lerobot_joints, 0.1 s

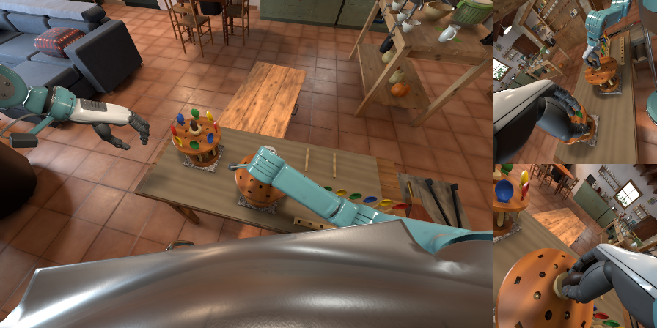R joints 18 15 -50 114 -14 -103 71, 387 -110 247, 1 0 -100, 90 -44 0, 19, tips 15 29 124, 21 63 125, 4 64 126. L joints 44 60 -34 112 91 -76 -28, 407 249 425, 0 0 -100, -39 92 0, 28, tips 15 -25 125, 22 -68 126, 4 -68 125. Torso joints 520. Base. Camera 86 -8 782, 52 -7 -85, -13 -99 0
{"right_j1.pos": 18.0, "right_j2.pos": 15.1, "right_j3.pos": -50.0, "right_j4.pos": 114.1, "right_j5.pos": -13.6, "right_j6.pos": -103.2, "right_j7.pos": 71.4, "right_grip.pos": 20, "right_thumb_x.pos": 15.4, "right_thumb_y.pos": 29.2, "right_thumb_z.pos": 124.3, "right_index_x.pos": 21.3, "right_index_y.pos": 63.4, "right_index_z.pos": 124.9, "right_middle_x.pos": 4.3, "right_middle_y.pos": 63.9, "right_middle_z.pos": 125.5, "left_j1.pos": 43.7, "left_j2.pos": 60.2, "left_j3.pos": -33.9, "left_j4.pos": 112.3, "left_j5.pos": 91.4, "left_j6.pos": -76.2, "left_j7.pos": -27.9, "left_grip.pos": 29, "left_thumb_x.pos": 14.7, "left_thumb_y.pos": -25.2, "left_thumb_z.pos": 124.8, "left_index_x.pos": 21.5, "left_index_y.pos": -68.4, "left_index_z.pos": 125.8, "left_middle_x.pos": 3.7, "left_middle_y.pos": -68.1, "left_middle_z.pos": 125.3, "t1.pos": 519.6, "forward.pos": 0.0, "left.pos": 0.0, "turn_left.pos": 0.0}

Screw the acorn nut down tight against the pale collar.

{"right_j1.pos": 17.9, "right_j2.pos": 16.3, "right_j3.pos": -50.0, "right_j4.pos": 115.0, "right_j5.pos": -12.4, "right_j6.pos": -101.8, "right_j7.pos": 69.9, "right_grip.pos": 6, "right_thumb_x.pos": 15.4, "right_thumb_y.pos": 32.2, "right_thumb_z.pos": 124.3, "right_index_x.pos": 21.3, "right_index_y.pos": 62.4, "right_index_z.pos": 124.9, "right_middle_x.pos": 4.3, "right_middle_y.pos": 62.9, "right_middle_z.pos": 125.5, "left_j1.pos": 43.7, "left_j2.pos": 60.2, "left_j3.pos": -34.0, "left_j4.pos": 112.3, "left_j5.pos": 91.3, "left_j6.pos": -76.3, "left_j7.pos": -27.9, "left_grip.pos": 29, "left_thumb_x.pos": 14.9, "left_thumb_y.pos": -24.5, "left_thumb_z.pos": 124.8, "left_index_x.pos": 21.5, "left_index_y.pos": -67.6, "left_index_z.pos": 125.8, "left_middle_x.pos": 3.7, "left_middle_y.pos": -68.5, "left_middle_z.pos": 125.3, "t1.pos": 519.6, "forward.pos": 0.0, "left.pos": 0.0, "turn_left.pos": 0.0}
